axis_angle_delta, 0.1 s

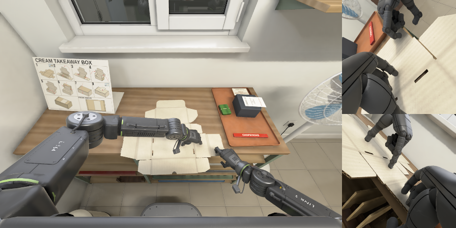R 364 -231 765, 37 21 -91, 79 44 42, 26, tips 13 12 90, 13 66 92, 5 36 63, -8 34 56, -18 33 50. L 426 -108 783, 14 0 -99, -6 100 -1, 57, tips 13 10 103, 12 -83 105, 5 -36 62, -9 -34 55, -18 -33 50. Base. Head 0 52. Camera 128 -1 1404, 62 0 -78, 0 -100 0

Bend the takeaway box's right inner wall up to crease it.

right position: 0.0 0.0 0.0; gripper: 2.6; thumb: -0.1 0.0 0.1; index: 0.0 0.0 0.0; middle: 0.0 0.0 0.0; ring: -0.1 0.0 0.0; little: 0.0 0.0 0.0
left position: -1.2 0.1 -0.6; rotation: 0.33 0.17 -0.93 3.2; gripper: 4.2; thumb: 0.2 -0.1 0.0; index: 0.6 0.8 0.2; middle: 0.1 0.1 -0.1; ring: 0.0 0.0 0.0; little: 0.0 0.0 0.0
base: 0.0 0.0 0.0
